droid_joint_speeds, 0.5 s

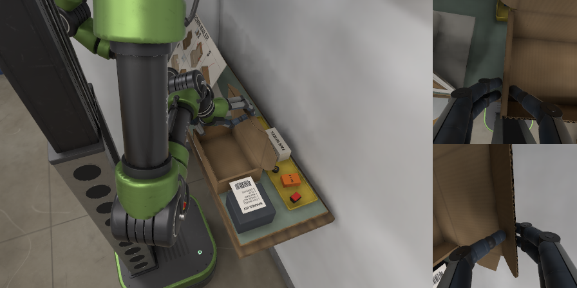R joints -62 -31 125 -24 -81 64, 344 -64 273, 92 -1 -39, 39 0 92, 3, tips 0 -7 141, 12 13 145, -12 13 145. L joints -36 -37 103 41 -33 89, 251 88 83, 38 0 -93, 0 -100 0, 10, tips 0 14 145, 12 -13 146, -12 -13 146. Torso joints 841. Base. Camera 16 -600 885, 25 58 -77, 93 -37 2

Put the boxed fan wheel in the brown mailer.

[0.01, 0.00, 0.01, 0.02, -0.01, -0.02, 0.70, 0.000, -0.039, 0.009, 0.000, 0.025, 0.002, 0.000, 0.026, 0.003, 0.00, 0.00, 0.00, 0.00, 0.00, 0.00, 0.80, 0.000, 0.011, 0.000, 0.000, -0.011, 0.000, 0.000, -0.011, 0.000, 0.000, 0.000, 0.000, 0.000]
